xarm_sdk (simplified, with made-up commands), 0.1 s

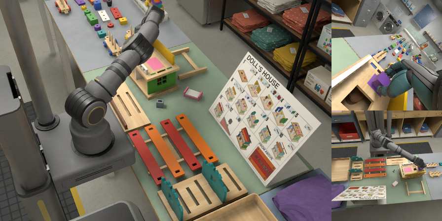R 442 461 150, -1 0 -100, -10 99 0, 22, tips 13 21 104, 20 56 105, 6 56 106. Base. Camera -86 -856 1103, 32 64 -70, 90 -44 0
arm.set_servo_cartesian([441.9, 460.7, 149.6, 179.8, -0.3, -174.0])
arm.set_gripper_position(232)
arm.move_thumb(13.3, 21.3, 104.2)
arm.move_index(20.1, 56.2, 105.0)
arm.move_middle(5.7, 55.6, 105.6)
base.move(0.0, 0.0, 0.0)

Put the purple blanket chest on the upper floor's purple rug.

arm.set_servo_cartesian([441.6, 461.2, 147.7, 179.4, 0.0, -174.0])
arm.set_gripper_position(78)
arm.move_thumb(12.3, 29.3, 102.2)
arm.move_index(19.1, 53.1, 104.4)
arm.move_middle(5.4, 50.8, 104.1)
base.move(0.0, -0.1, 0.0)
